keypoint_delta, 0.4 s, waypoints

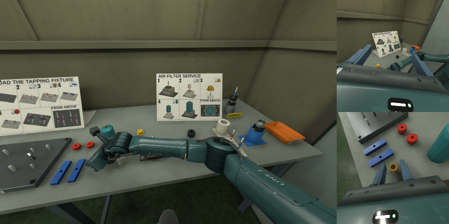R -306 409 279, -76 62 16, 21 0 98, 37. L -278 62 160, 67 7 74, 73 12 -68, 110. Base. Head 0 33. Camera 447, 0 54 84, 100 0 0

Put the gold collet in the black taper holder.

R500499500508500536493500463 B500500500
